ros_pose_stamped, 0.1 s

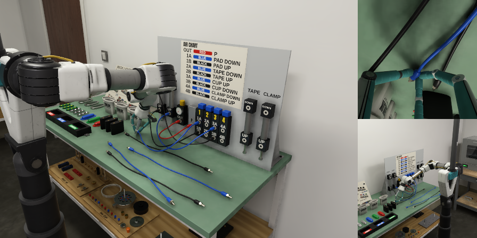R 603 175 23, 9 48 -87, -94 32 8, 7, tips 0 -15 198, 5 7 197, -4 6 198. Base. Camera -223 -933 668, 67 63 -38, 69 -72 1
pose: {position: {x: 0.6031, y: 0.1752, z: 0.0233}, orientation: {x: -0.553, y: 0.793, z: 0.179, w: 0.181}}
gripper: {position: 0.0073}
thumb: {thumb_x: 0.0000, thumb_y: -0.0150, thumb_z: 0.1981}
index: {index_x: 0.0048, index_y: 0.0067, index_z: 0.1974}
middle: {middle_x: -0.0036, middle_y: 0.0059, middle_z: 0.1977}
base: {forward: 0.0000, left: 0.0000, turn_left: 0.000}

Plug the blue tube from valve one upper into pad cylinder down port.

pose: {position: {x: 0.6037, y: 0.1751, z: 0.0493}, orientation: {x: -0.554, y: 0.793, z: 0.179, w: 0.180}}
gripper: {position: 0.0128}
thumb: {thumb_x: 0.0000, thumb_y: 0.0050, thumb_z: 0.1911}
index: {index_x: -0.0152, index_y: -0.0083, index_z: 0.1874}
middle: {middle_x: 0.0164, middle_y: -0.0101, middle_z: 0.1867}
base: {forward: 0.0002, left: -0.0001, turn_left: 0.000}
